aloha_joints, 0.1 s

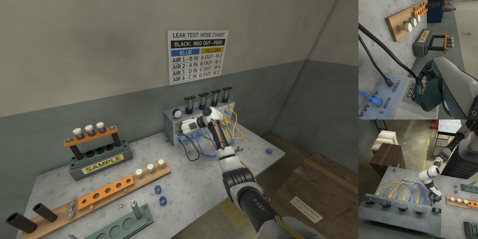R joints 42 25 76 69 -85 -112, 642 -288 991, 72 12 -69, -16 99 0, 3, tips 17 34 106, 18 59 109, 7 45 62, -10 43 55, -22 42 50. Torso joints 379. Base. Head -22 33. Camera 85 -38 1499, 76 -31 -56, -38 -93 1
[0.728, 0.437, 1.329, 1.203, -1.479, -1.955, 0.04, 0.017, 0.034, 0.106, 0.018, 0.059, 0.109, 0.007, 0.045, 0.062, -0.010, 0.043, 0.055, -0.022, 0.042, 0.050, 0.379, 0.000, 0.000, 0.000, -0.385, 0.578]

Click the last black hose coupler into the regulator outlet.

[0.743, 0.426, 1.304, 1.189, -1.476, -1.965, 0.00, 0.019, 0.050, 0.097, 0.023, 0.040, 0.096, 0.007, 0.045, 0.061, -0.010, 0.044, 0.055, -0.022, 0.043, 0.050, 0.379, 0.000, 0.000, 0.000, -0.385, 0.579]
